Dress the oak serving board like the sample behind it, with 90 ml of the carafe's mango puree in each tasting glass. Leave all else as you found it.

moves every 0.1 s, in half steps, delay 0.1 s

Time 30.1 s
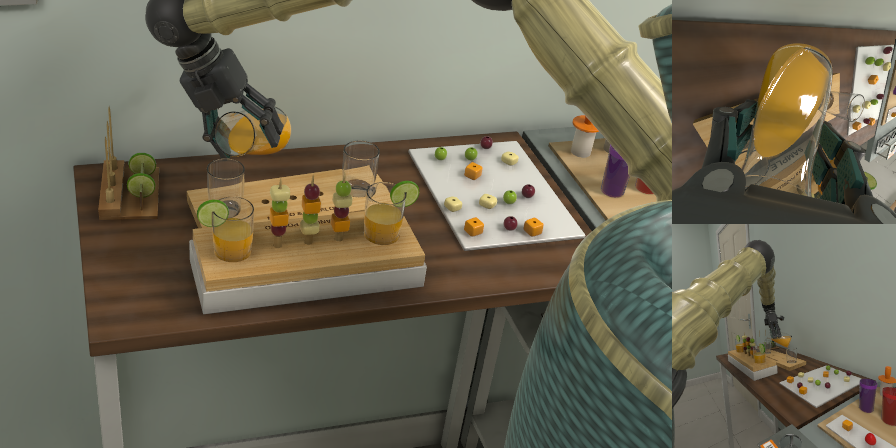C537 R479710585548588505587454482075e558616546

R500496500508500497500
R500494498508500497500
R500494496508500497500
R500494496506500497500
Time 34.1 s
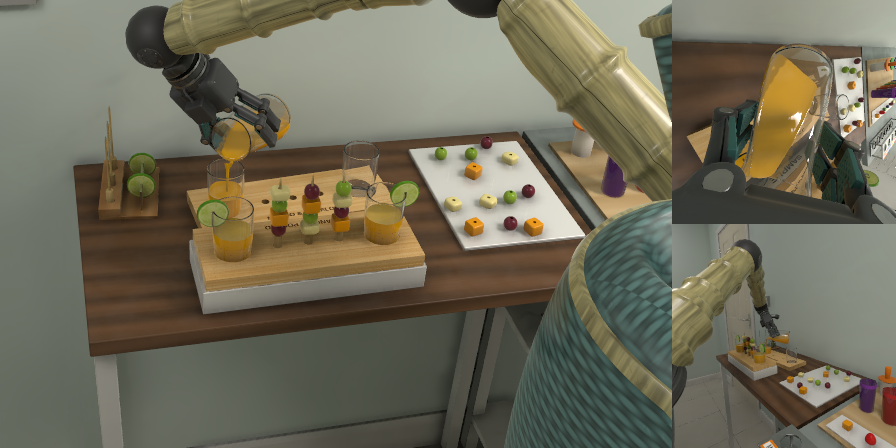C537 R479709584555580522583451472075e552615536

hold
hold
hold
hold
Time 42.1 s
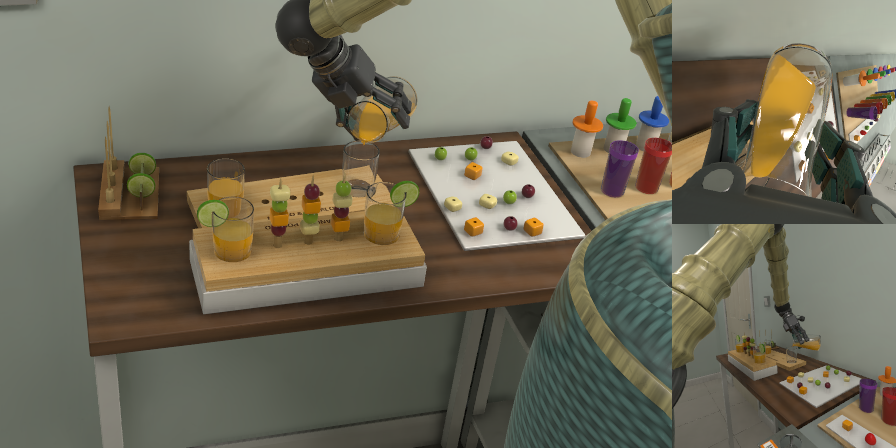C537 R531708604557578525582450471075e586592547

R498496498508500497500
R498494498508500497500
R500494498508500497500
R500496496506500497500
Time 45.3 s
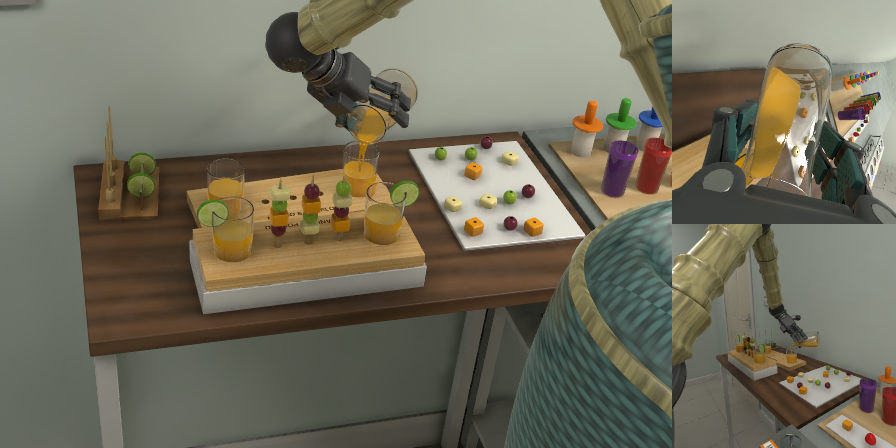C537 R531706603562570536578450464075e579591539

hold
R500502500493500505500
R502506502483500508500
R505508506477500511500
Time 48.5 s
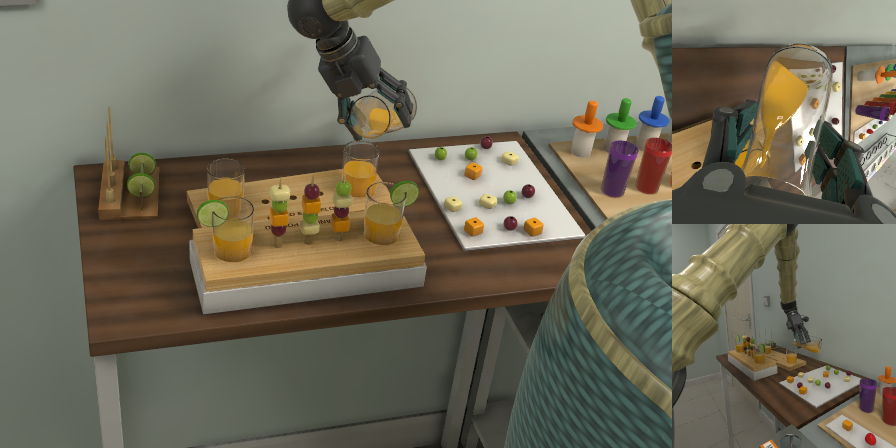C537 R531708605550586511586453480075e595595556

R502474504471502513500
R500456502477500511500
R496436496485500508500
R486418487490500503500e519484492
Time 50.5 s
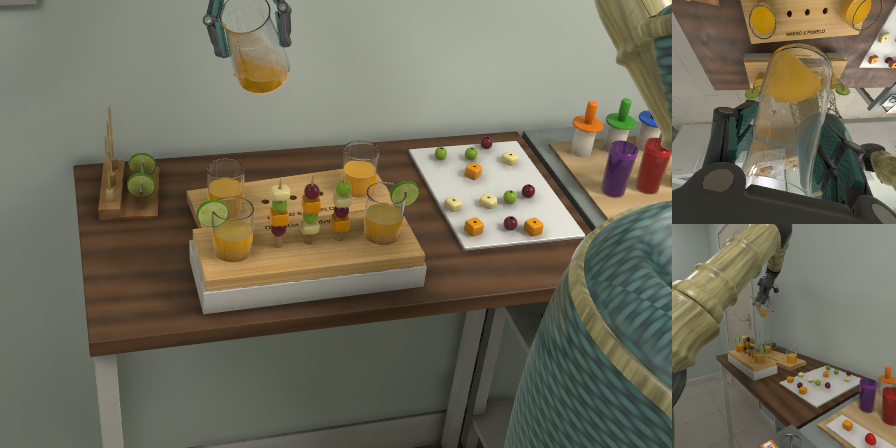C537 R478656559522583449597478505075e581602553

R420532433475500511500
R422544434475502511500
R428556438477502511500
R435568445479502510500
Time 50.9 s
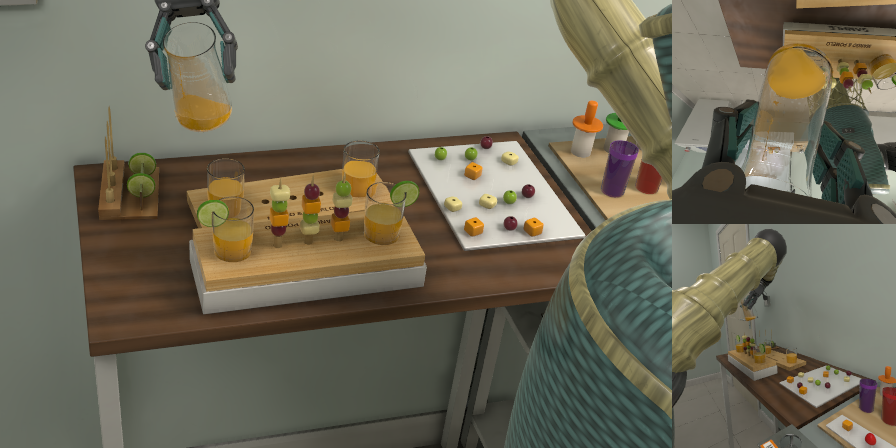C537 R461663544516574434599486509075e569613554

R442578450481502510500e461568514
R449588456483502508500
R457596463485502508500
R466600470489502507500
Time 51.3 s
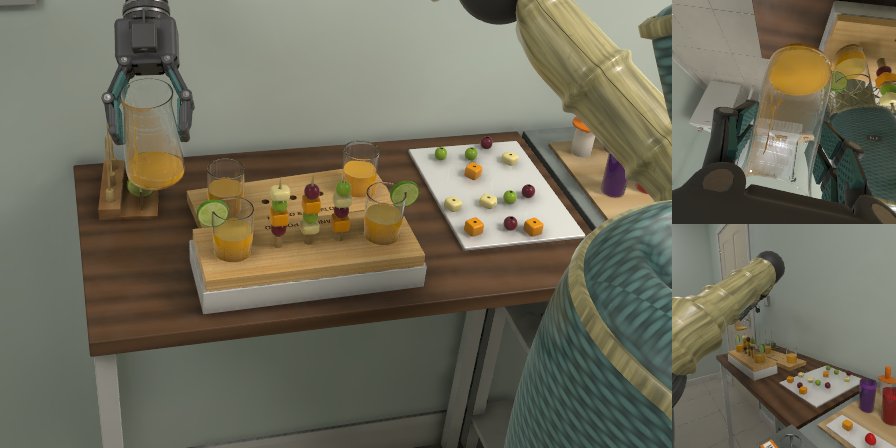C537 R448679533511564424599495510075e560627556

R473604477491502505500
R482602486494500503500
R489596491496500502500e483558512
R493578495e491548513
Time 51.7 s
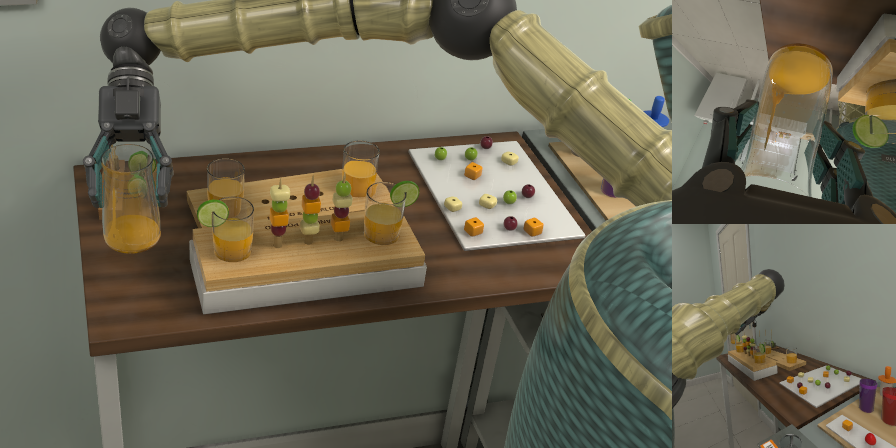C537 R442701528509558419599499510075e553641557

R498558496
R500540498
R502526498
R500514500
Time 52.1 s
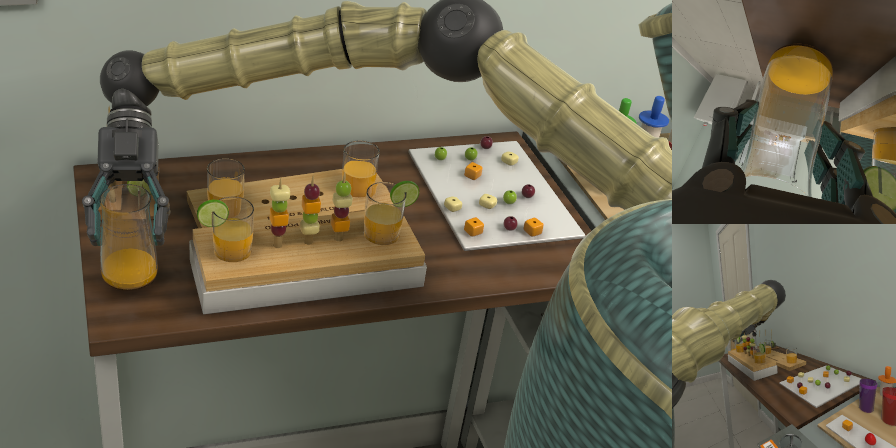C537 R441715527508557419600500510075e551649559

R500508502
hold
hold
hold
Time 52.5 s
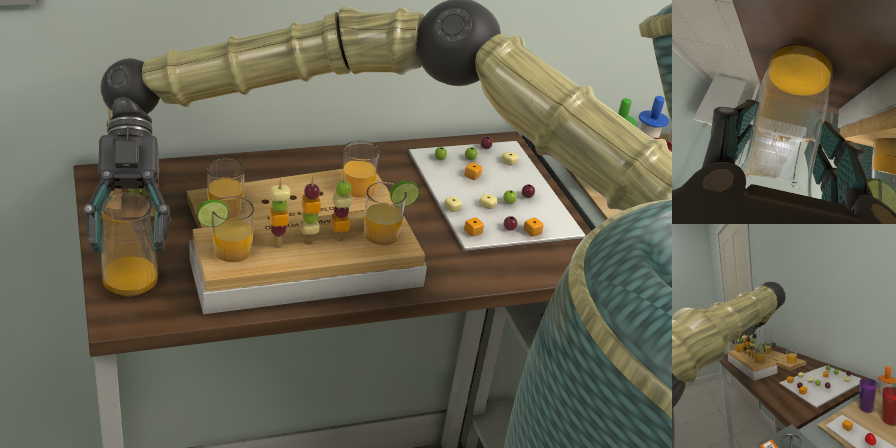C537 R441718527508558419600500510075e551650559

R500500498500500500521
hold
hold
hold
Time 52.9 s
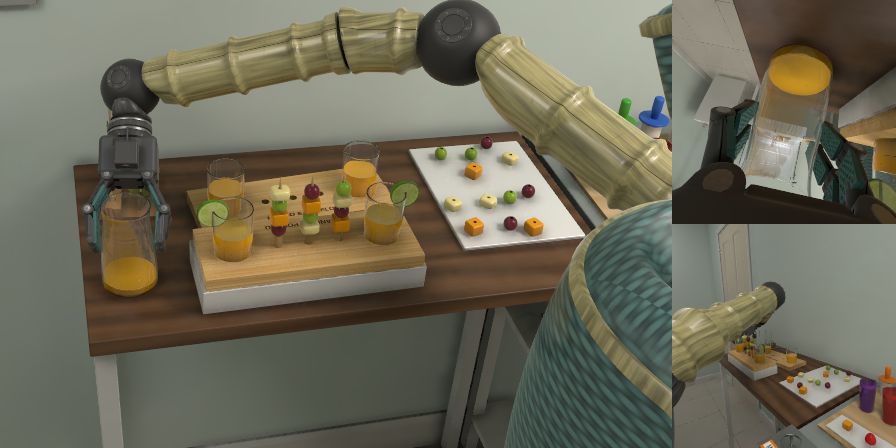C537 R441718527508558419600500510086e551650559

hold
hold
hold
hold
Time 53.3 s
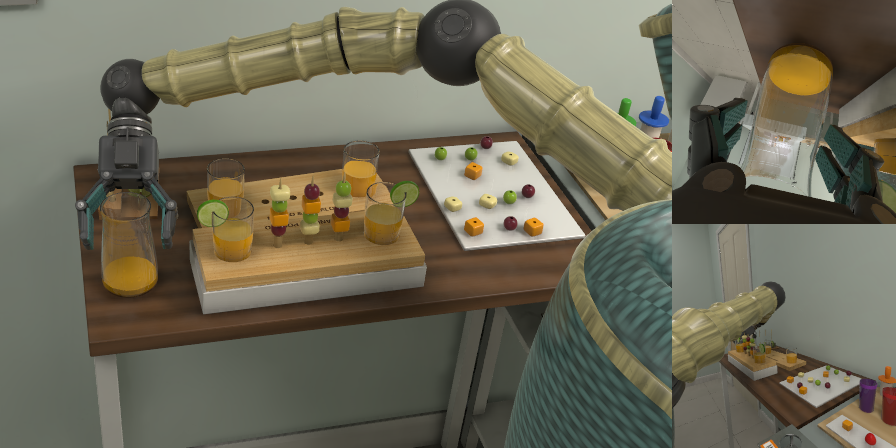C537 R441718527508558419600500510096e551650559

R500492502
R500480504
R499460510
R498444514
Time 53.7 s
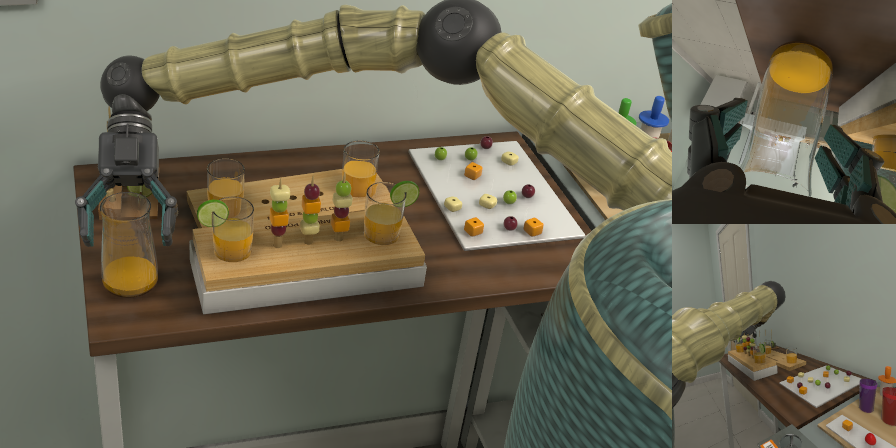C537 R441716527508558419600500510096e551649559

R496436521504496504500
R495438525509490509492
R491450529514484513500
R491470529518480516500
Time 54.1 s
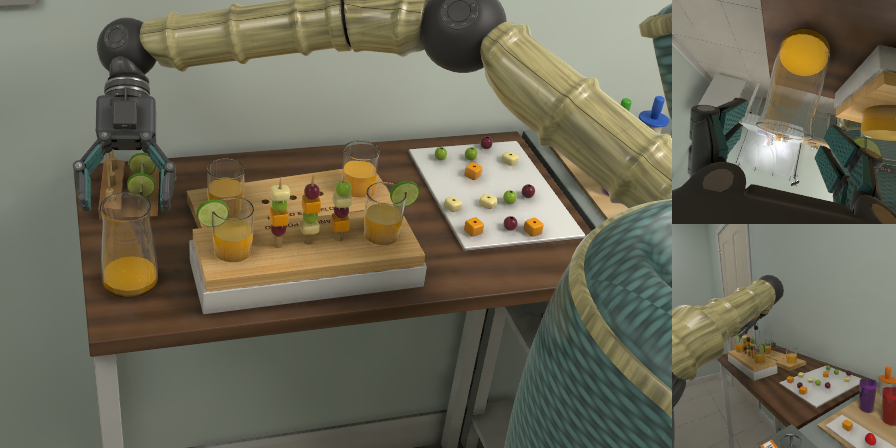C537 R440703532509561421599503513091e551643557

R489486529520478520500
R487492528520478520488
R489494527522478520500
R489498527522478520500
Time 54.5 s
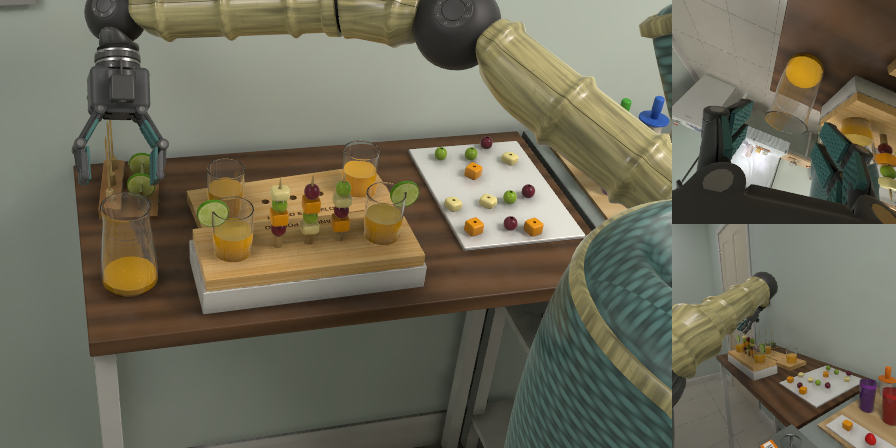C537 R438698539511573432594514530077e548641551

R489496527522478520500
R487496528522478520489
R487496528522478520500e499486490
R489496527522478520500e504484496
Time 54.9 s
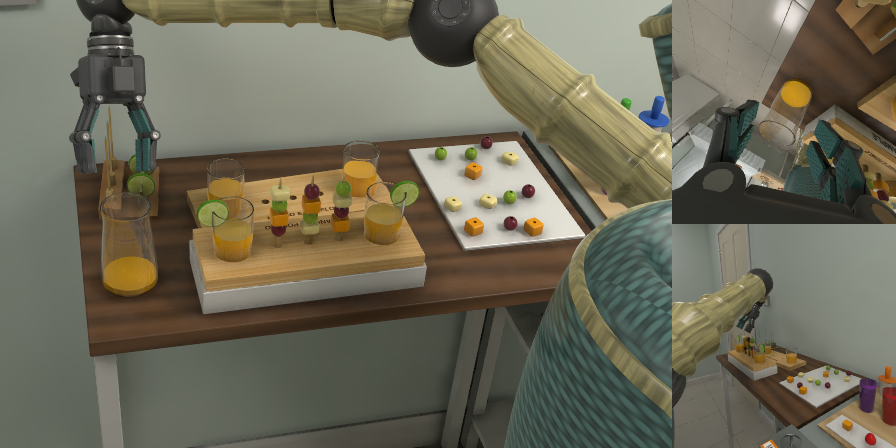C537 R435697545509584447585521548065e546637548

R489496527522478520500
R487494528522478520489
R487494528522478520500
R487496528520478520500
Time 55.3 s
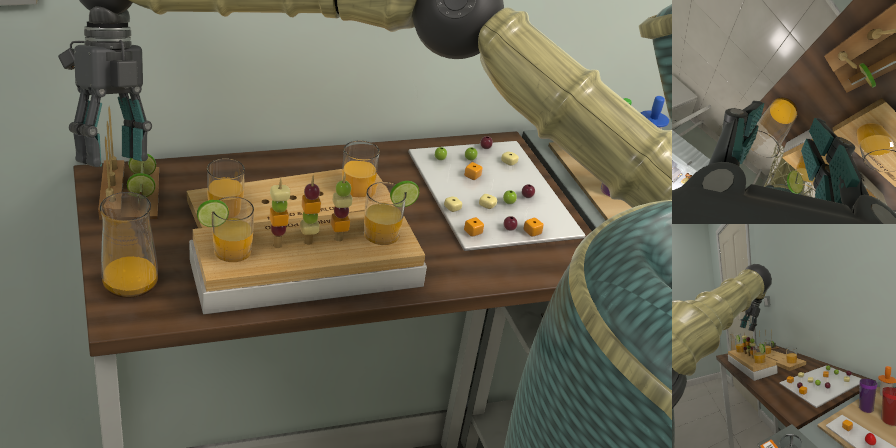C537 R432696551504593463572523566054e547633546

R489496527520478520500
R487494528522478520489
R487494528522480520500
R487494530520480520500
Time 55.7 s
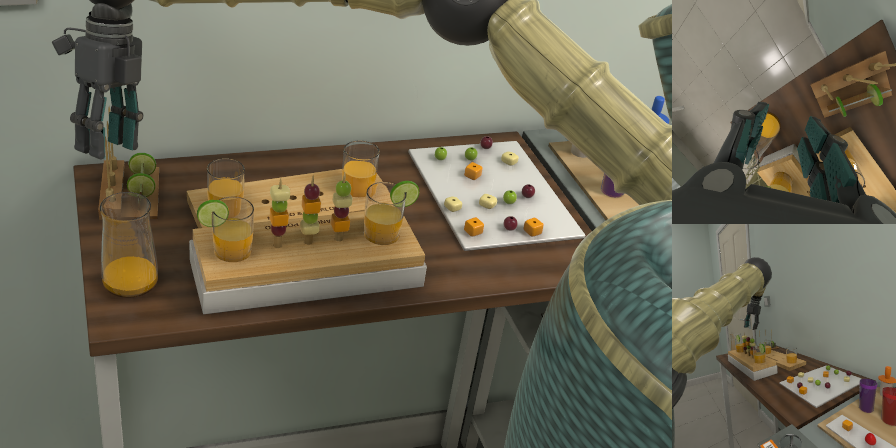C537 R429696557494597478556521580043e550628546

R489496529520478520500
R489496527522478520489
R487494526522478520500e526480513
R487492528521478522500
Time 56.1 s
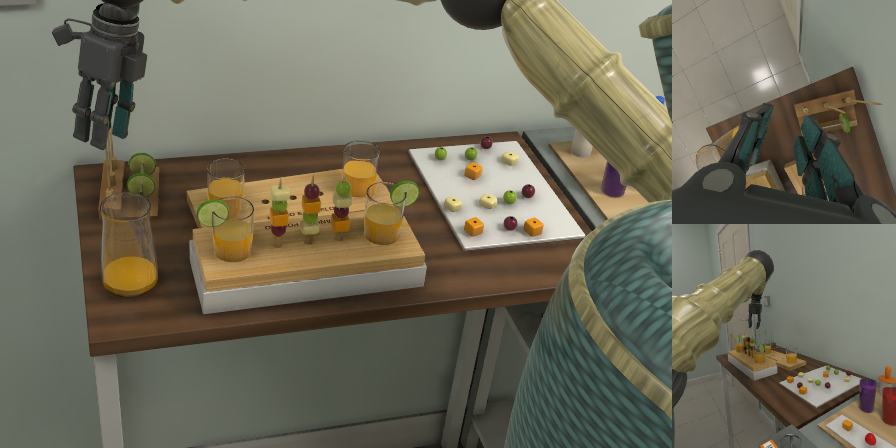C537 R426695564482598492539514591032e554623547

R487496528520478520500
R489498525520480518492
R490500517516486514500
R495502513509490511500
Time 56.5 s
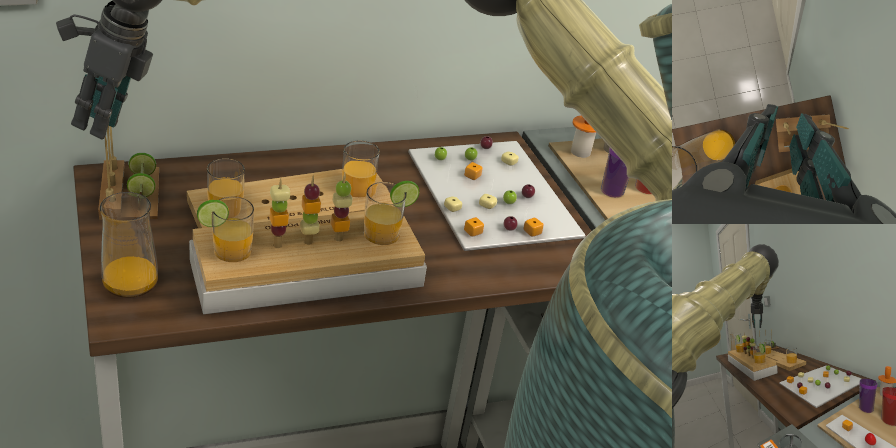C537 R424694570468595503521504598023e560619550

R499506506505494506500
R498506502502498502500
R498504500
R500502500
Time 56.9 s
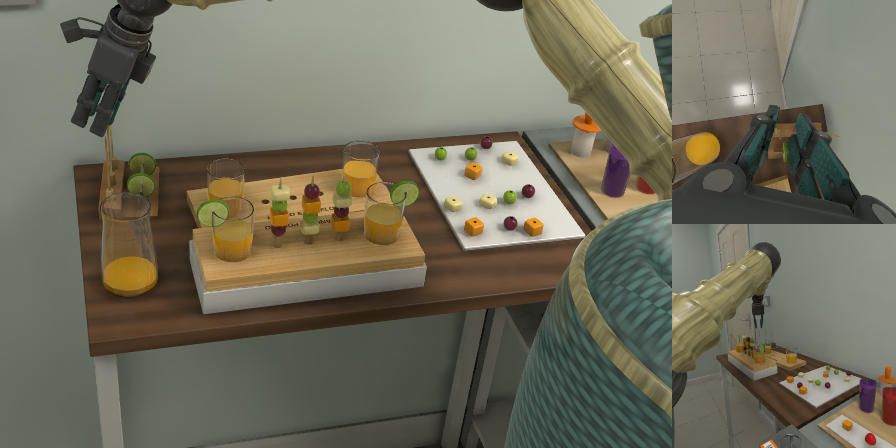C537 R423695572463593506516500599024e561619551

hold
hold
R502512502
R502526504
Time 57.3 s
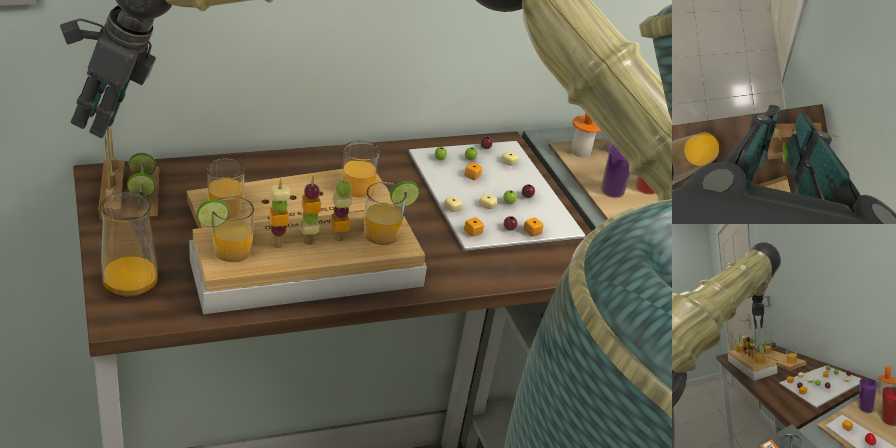C537 R423695572463593506516500599024e561619551

R501542506
R500548504
R500542500
R500532498
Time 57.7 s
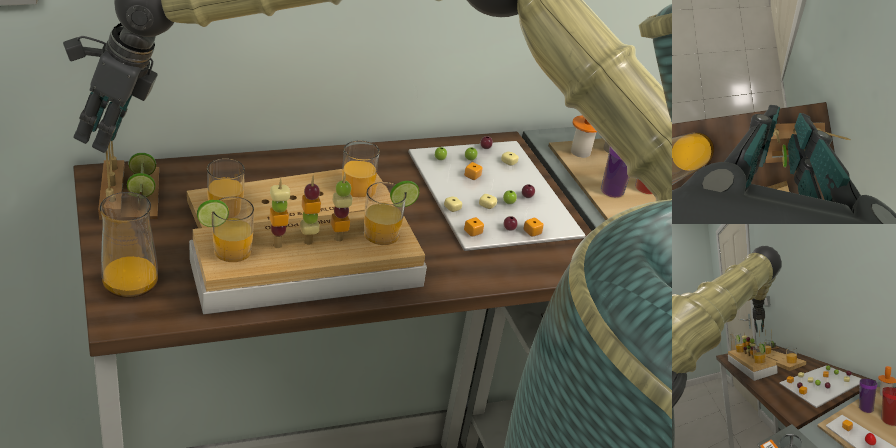C537 R423704573463593506516500599024e560622552

R500518498
hold
hold
R502498500500500500476
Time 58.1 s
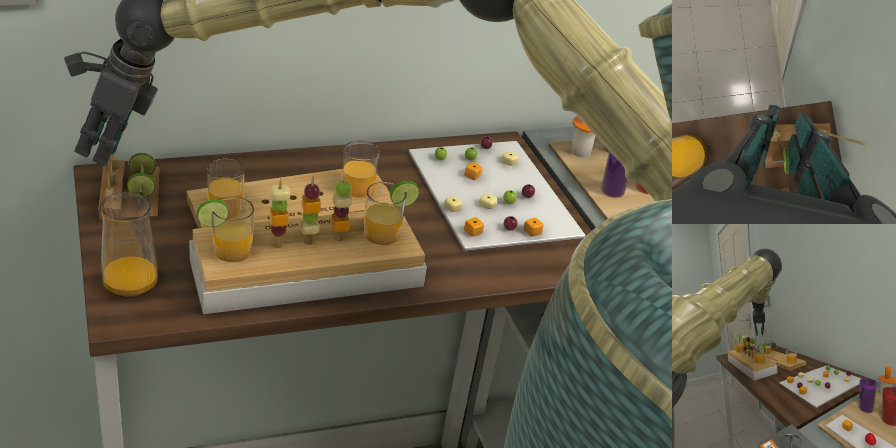C537 R423708572463593506516500599024e559623553

hold
hold
hold
hold
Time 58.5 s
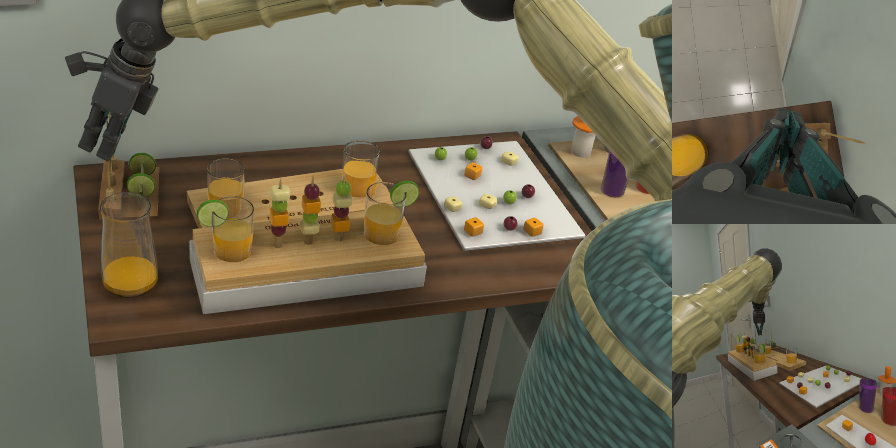C537 R423708572463593506516500599002e560623553

hold
R500492500
R500482500
R502464500e508490501
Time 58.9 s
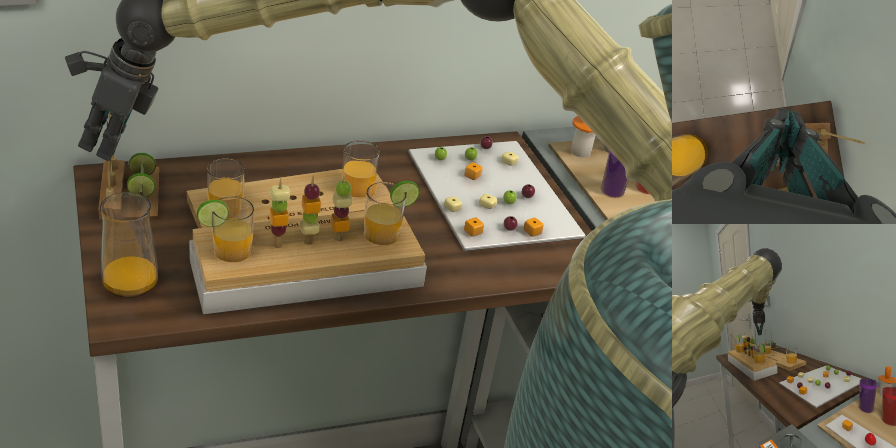C537 R423708573463593506516500599002e560623553

R506450501e514484500
R519438506e525472503
R536434512
R559444521
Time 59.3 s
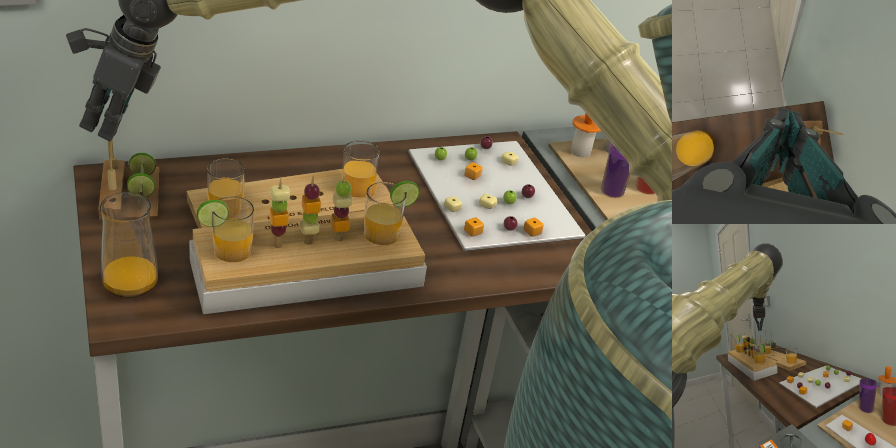C537 R425698573463593506517500599002e563619553

R580462529
R592478534
R599490535e591466536
R602498531e595472535
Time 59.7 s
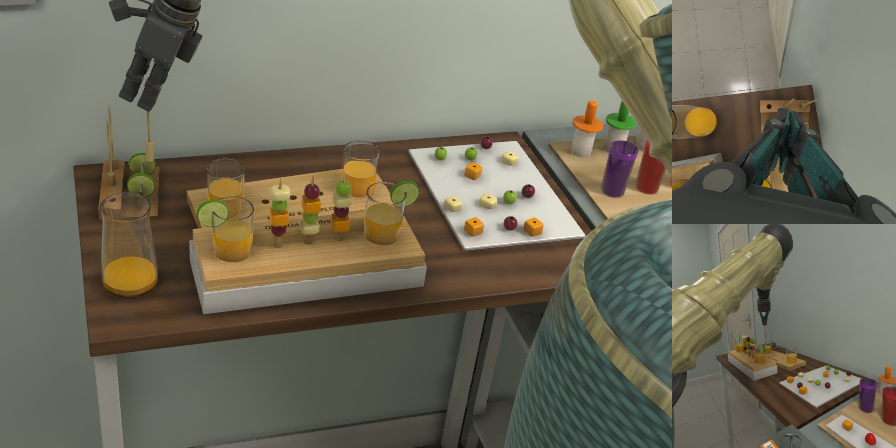C537 R441688579463592506517500599002e579608558

R604504528e594474529
R605508524e594474526
R605510518e593476522
R606516512e591480518
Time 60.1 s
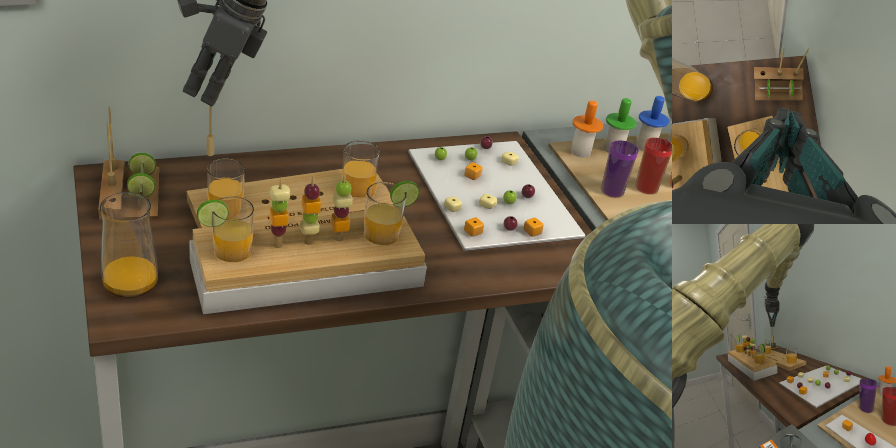C537 R464689586462592506516500599002e600601564

R605522506e590484514
R603526500
R598528497
R586528492
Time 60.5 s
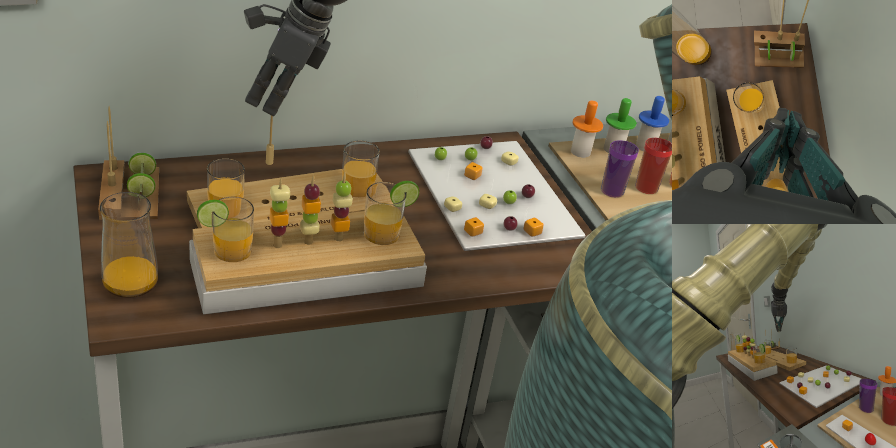C537 R487693588462592506517500599002e621597567

R571528490
R547524493
R526518495
R510514497e507506507
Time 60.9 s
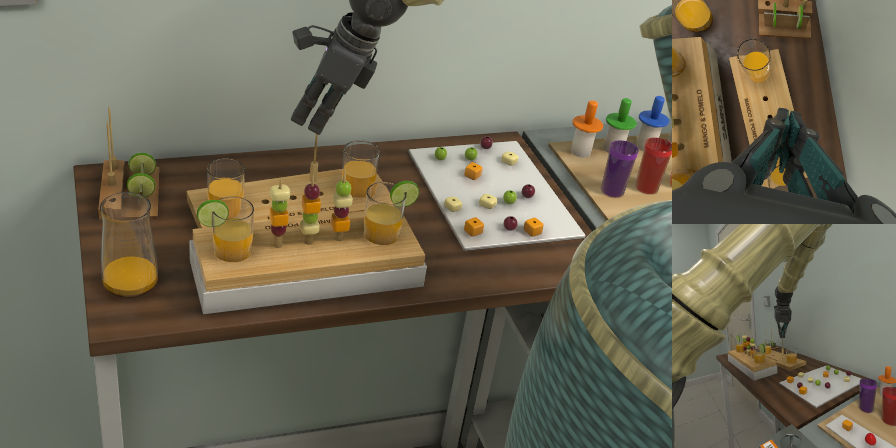C537 R503699586463593506516500599002e633595567

R502510498
hold
hold
hold
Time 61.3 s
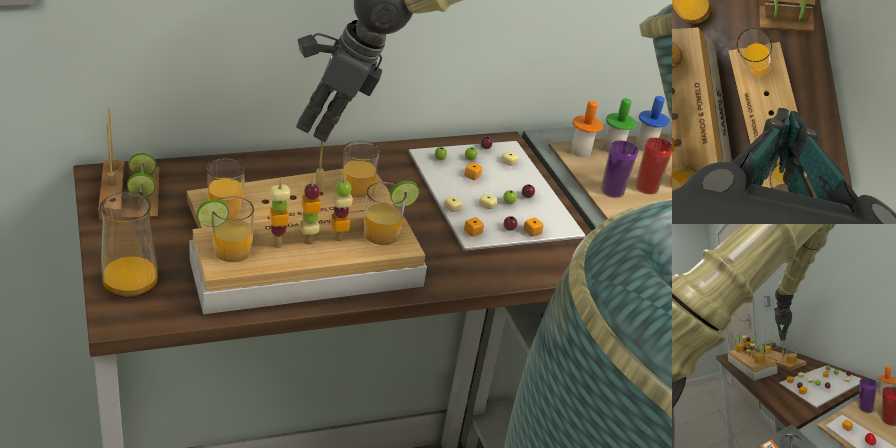C537 R505702586463593506516500599002e634596568

hold
hold
R502506500
R504514498
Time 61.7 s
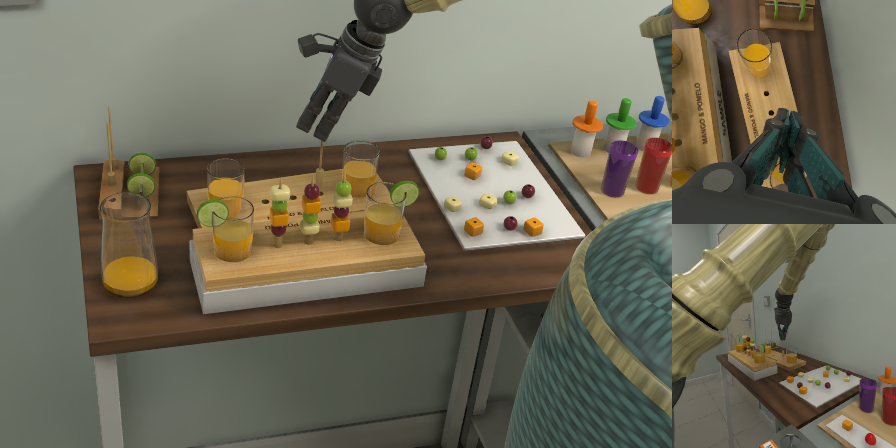C537 R505701586463593506516500599002e634596568

R502518498
R500518500
R500516500
R500516500
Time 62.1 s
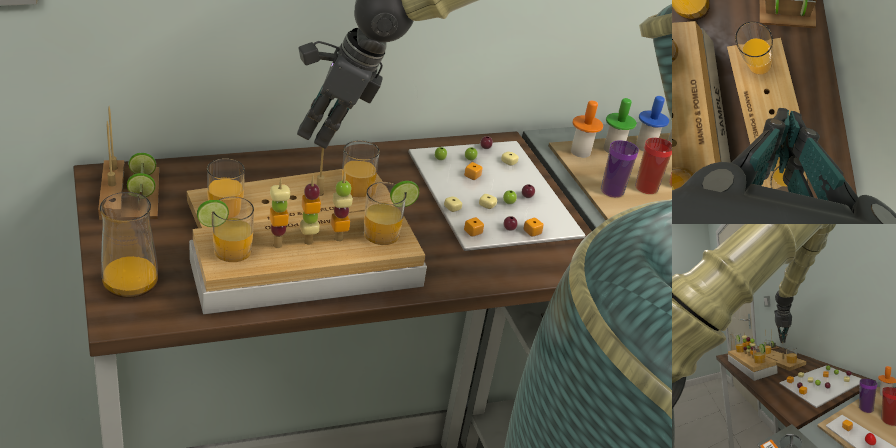C537 R505705586463593506516500599002e633596569

R500514500
R500512500
hold
hold
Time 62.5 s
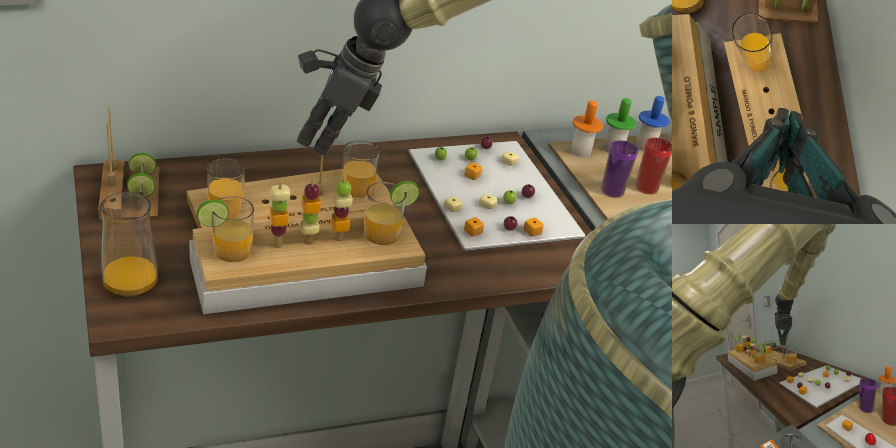C537 R505708586463593506516500599002e631597569

hold
R500504500500500500518
hold
hold
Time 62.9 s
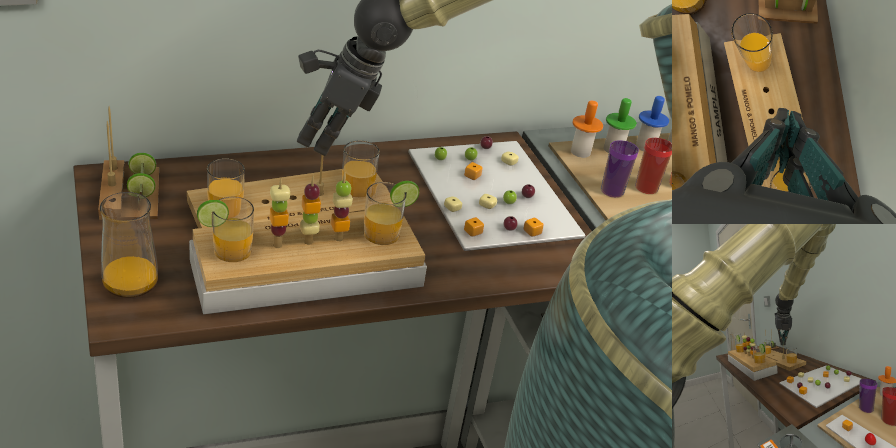C537 R505708586463593506516500599003e632597569

hold
R500498498
hold
hold
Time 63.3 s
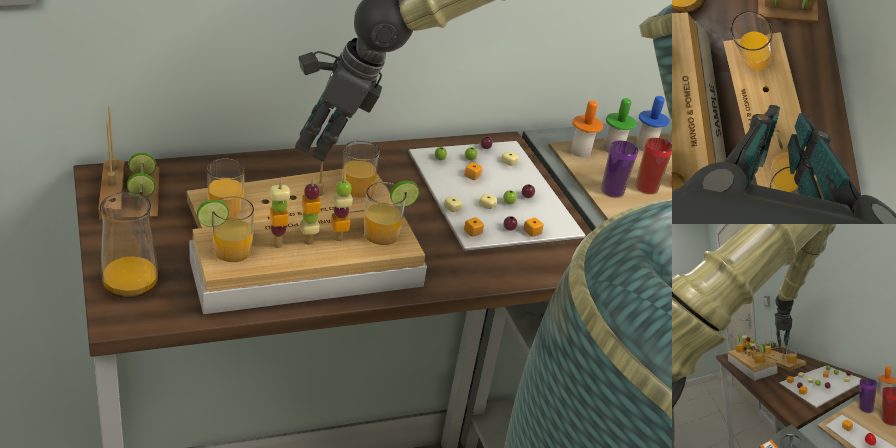C537 R505709586463593506516500599024e631597569

hold
hold
R500492498
R498482498
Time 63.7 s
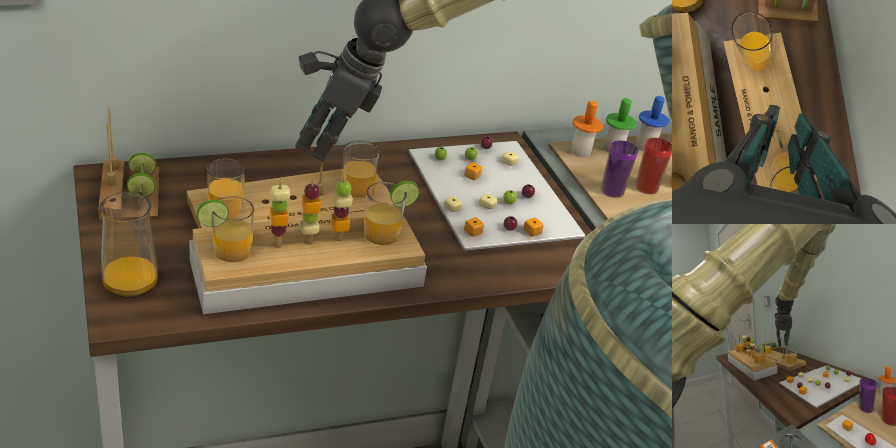C537 R505708586463593506516500599024e631597569

R496468500
R492460501
R476462499
R455468497e472504499
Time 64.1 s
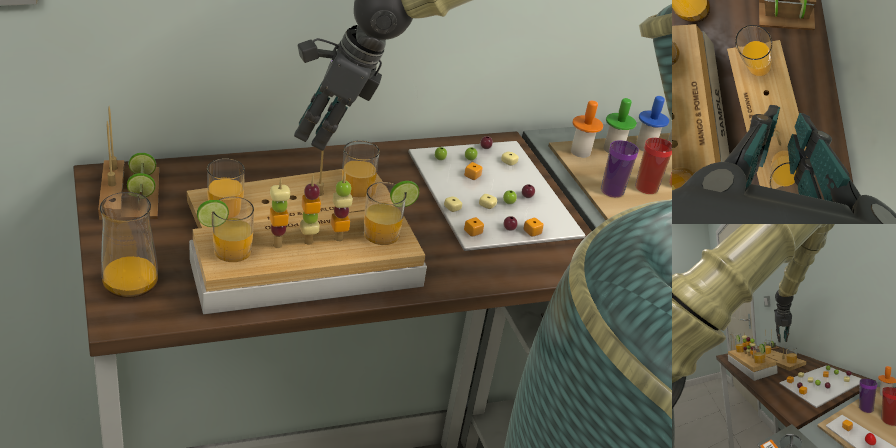C537 R504702586463593506517500599024e633595568

R429480498
R413490500
R403494497
R397494498
